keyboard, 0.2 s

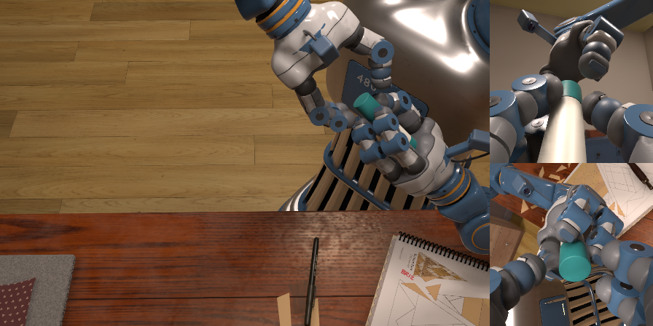R 132 438 444, 69 66 -29, -72 59 -38, 37, tips 0 -30 116, 15 30 118, -15 30 117. L 163 467 431, -71 -64 27, 36 0 93, 10, tips 0 18 115, 17 -15 117, -17 -15 117. Camera 1501, 0 79 61, 100 0 0

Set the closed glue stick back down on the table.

R> d2 r1 s2 k4 q3 j2 x10 thumb 0 3 0 index 0 -3 0 middle 0 -3 0 L> x10
